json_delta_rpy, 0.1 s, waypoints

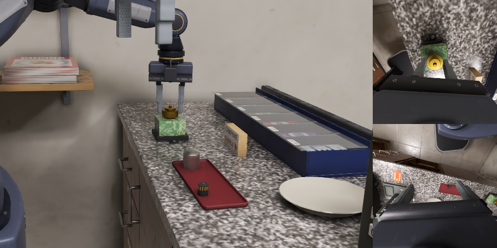R 305 -267 309, 0 0 -100, 0 100 0, 110. L 622 203 79, 0 0 -100, 85 -52 0, 42. Camera 10 -859 348, 51 82 -25, 85 -52 3

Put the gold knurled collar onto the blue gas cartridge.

{"right": {"rotation": {"roll": 0.0, "pitch": -0.1, "yaw": 0.0}}, "left": {"position": {"x": -0.5, "y": -0.3, "z": -1.5}, "rotation": {"roll": -0.5, "pitch": 0.3, "yaw": -38.8}, "grip": 0.29}}
